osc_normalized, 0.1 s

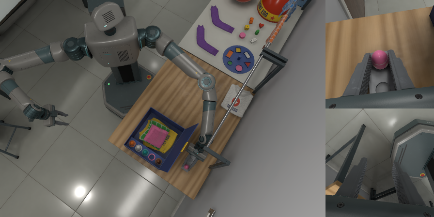R 420 -408 113, 0 34 -94, -100 1 0, 51. L 854 320 33, 51 -49 -70, -69 -72 0, 34. Base. Camera 907 132 1586, -29 7 -95, 18 98 1

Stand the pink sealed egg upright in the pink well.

[0.000, 0.000, 0.000, 0.000, 0.000, 0.000, 0.20, 0.001, 0.000, -0.003, 0.000, 0.000, 0.000, 0.52, 0.000, 0.000, 0.000]
